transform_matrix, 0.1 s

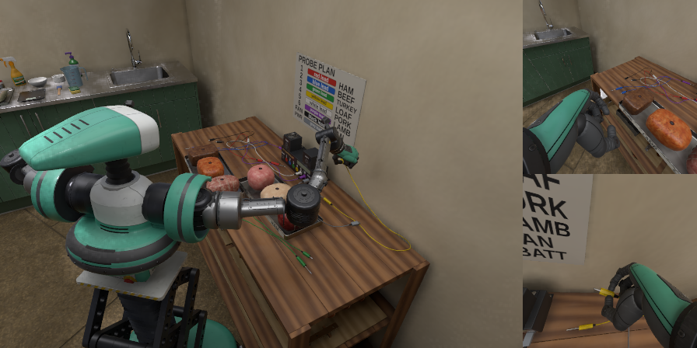R 532 -637 211, 33 8 -94, 27 -96 2, 1, tips 18 35 106, 20 57 107, 6 46 62, -10 44 55, -22 43 50. L 538 210 243, 16 -57 -81, -94 -33 4, 11, tips 17 -28 106, 17 -66 108, 6 -44 74, -10 -40 66, -21 -39 60. Base. Camera -568 -534 905, 80 17 -57, 21 -98 0
right matrix: 0.906 0.269 0.326 0.532 0.259 -0.963 0.075 -0.637 0.334 0.016 -0.942 0.211; gripper: 0.001; thumb: 0.018 0.035 0.106; index: 0.020 0.057 0.107; middle: 0.006 0.046 0.062; ring: -0.010 0.044 0.055; little: -0.022 0.043 0.050
left matrix: 0.292 -0.942 0.164 0.538 -0.755 -0.332 -0.565 0.210 0.587 0.041 -0.809 0.243; gripper: 0.011; thumb: 0.017 -0.028 0.106; index: 0.017 -0.066 0.108; middle: 0.006 -0.044 0.074; ring: -0.010 -0.040 0.066; little: -0.021 -0.039 0.060
base: 0.000 0.000 0.000

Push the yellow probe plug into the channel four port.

right gripper: 0.000; thumb: 0.020 0.045 0.101; index: 0.021 0.047 0.102; ring: -0.010 0.044 0.056
left thumb: 0.016 -0.028 0.106; middle: 0.006 -0.043 0.074; little: -0.021 -0.039 0.059
base: 0.005 0.005 -0.003
